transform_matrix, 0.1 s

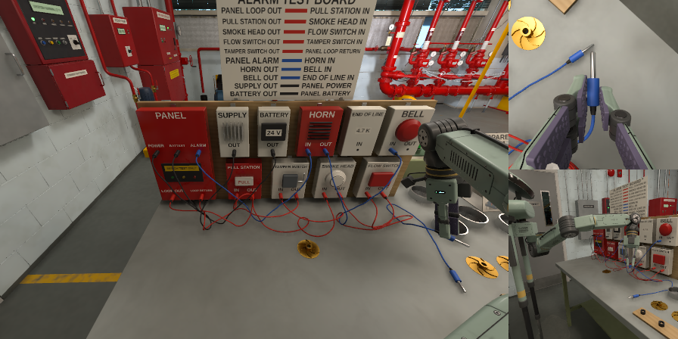R 719 -364 158, -24 -31 -92, -83 55 3, 13. Base. Camera 243 21 568, 82 20 -53, 24 -97 0
matrix: -0.498 -0.832 -0.244 0.719 -0.773 0.553 -0.311 -0.364 0.394 0.034 -0.918 0.158; gripper: 0.013
base: 0.000 0.000 0.000

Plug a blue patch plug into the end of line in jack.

matrix: -0.131 -0.984 -0.118 0.731 -0.911 0.167 -0.376 -0.344 0.390 0.058 -0.919 0.180; gripper: 0.000
